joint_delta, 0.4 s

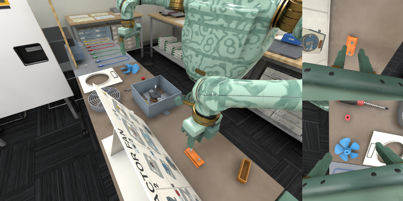R joints 109 91 -105 136 -126 106 -90, 311 -370 180, -1 0 -100, 98 20 0, 110. L joints 83 42 -92 99 -132 96 -72, 482 203 78, 0 0 -100, -98 20 0, 30. Torso joints 325. Base. Camera 759 293 491, -50 -55 -67, -74 68 -1

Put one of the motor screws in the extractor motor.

L448481491457481443513495 B500500500
